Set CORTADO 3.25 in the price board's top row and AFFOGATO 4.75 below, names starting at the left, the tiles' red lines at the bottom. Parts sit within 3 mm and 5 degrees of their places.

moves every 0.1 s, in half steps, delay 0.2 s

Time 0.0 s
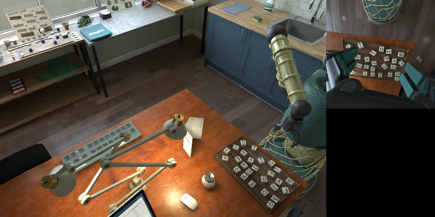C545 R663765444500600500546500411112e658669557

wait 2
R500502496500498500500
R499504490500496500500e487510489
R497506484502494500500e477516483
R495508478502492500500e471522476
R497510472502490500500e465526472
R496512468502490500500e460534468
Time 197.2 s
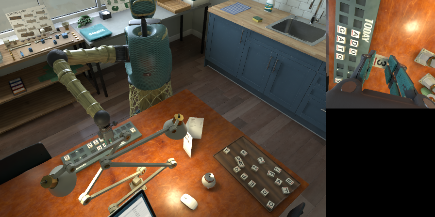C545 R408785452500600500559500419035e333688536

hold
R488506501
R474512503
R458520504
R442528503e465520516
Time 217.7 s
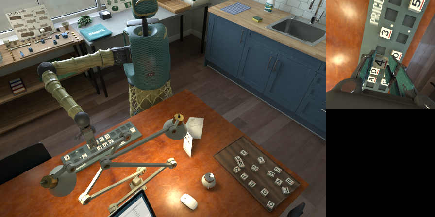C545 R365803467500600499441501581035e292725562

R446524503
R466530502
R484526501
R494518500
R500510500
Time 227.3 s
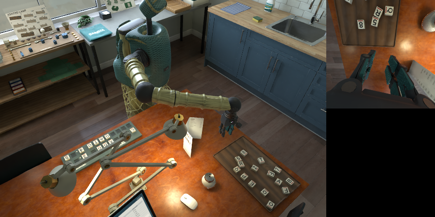C545 R590784467499600501406499465038e475711479

R557580447e569558518
R545574450e557554517
R532564460e547548514
R522550471e531536512
R513538483e520526507
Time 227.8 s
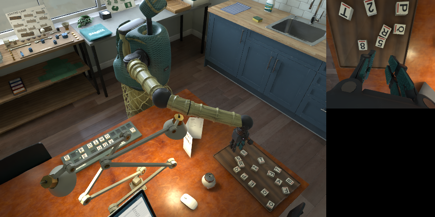C545 R605805453499600501406499465038e494726484

R507524490e506518502
R502516498
R502508500
R500504500
hold
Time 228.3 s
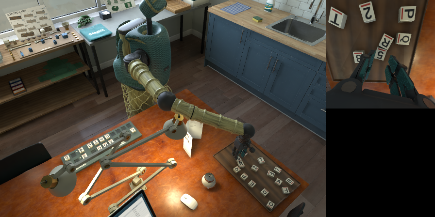C545 R608814449500600500406500465038e497731486

hold
hold
R504514502
R508526504
R506526502
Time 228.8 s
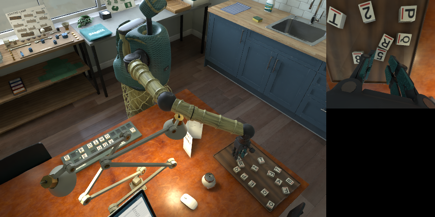C545 R608814449500600500406500465038e497732486

R502518500
R498512500
R500508502
hold
hold
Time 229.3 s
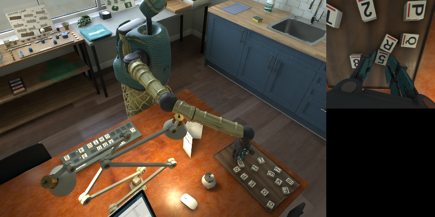C545 R609820450500600500406500465038e499734486

hold
hold
R500498500500500500479
hold
hold
hold
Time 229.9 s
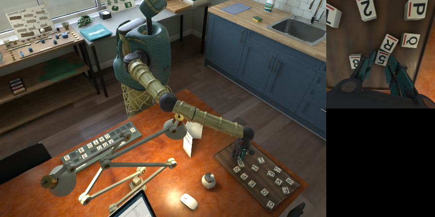C545 R609820450500600500406500465030e499734486

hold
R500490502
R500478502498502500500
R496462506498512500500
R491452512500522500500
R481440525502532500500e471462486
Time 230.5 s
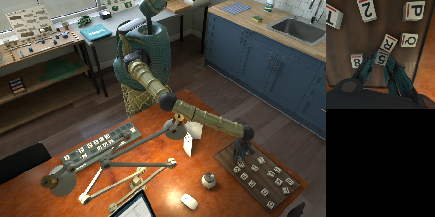C545 R609817450500600499406500467029e497731486

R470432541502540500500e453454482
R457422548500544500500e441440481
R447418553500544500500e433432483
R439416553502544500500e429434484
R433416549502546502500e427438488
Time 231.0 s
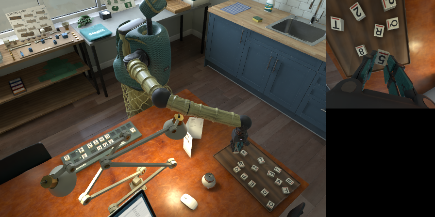C545 R601799459501600499400501502029e483716481

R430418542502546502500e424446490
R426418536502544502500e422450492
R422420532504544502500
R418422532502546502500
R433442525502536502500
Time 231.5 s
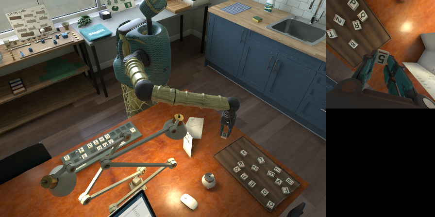C545 R581777471501600499410501543017e460700479

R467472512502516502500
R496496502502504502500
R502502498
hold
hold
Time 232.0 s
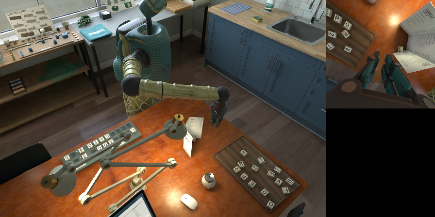C545 R571767475500600500421500561017e451695479

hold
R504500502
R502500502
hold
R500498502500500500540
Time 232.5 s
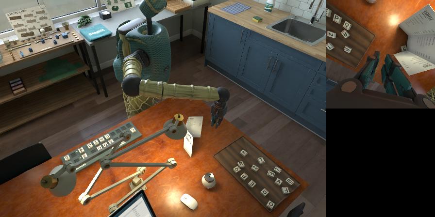C545 R570767475500600500421500561017e452695479

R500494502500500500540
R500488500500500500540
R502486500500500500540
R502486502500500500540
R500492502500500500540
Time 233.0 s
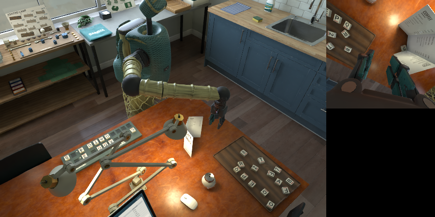C545 R570765475500600500421500561061e452694479

R500496502500500500525
hold
hold
R496508502500500502460
R492516502502500504460
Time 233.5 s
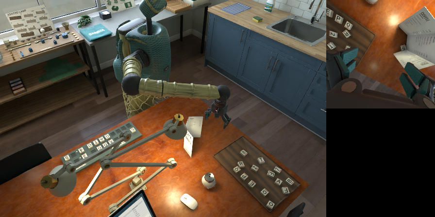C545 R570764475500600500421500561112e451694479

R490524503504500504460
R488530503506500506460
R482542505507500510460e506522492
R478552507509502512465e509528490
R470570508513502517500e511534491
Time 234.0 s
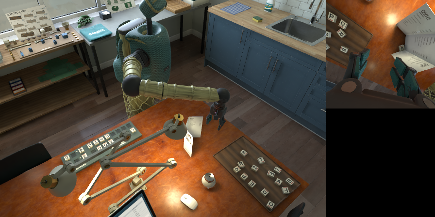C545 R568770476495600503421494561057e452697478

R461582510515500519500e512536491
R459588514513500517500e505540488
R461584518507502510500e495538488
R467572516504500506500
R473554515504500504500
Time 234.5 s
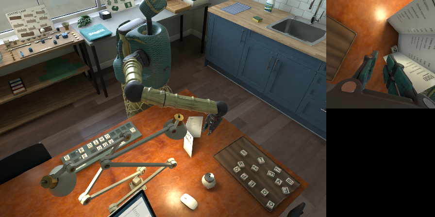C545 R558792478480597515424475560026e453707475

R481538511
R486530509
R490522505502500502500
R492516504
R494512504
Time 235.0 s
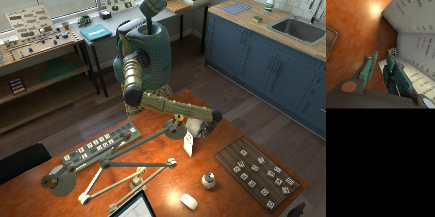C545 R552805482478596517425472559026e452711474

R496508504
R498504502
R498502502
hold
R500500500
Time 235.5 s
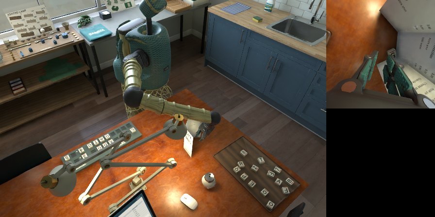C545 R551808482477596518425471559026e451711474

hold
hold
R492506502
R482516503e484514495
R474524505
R470528504
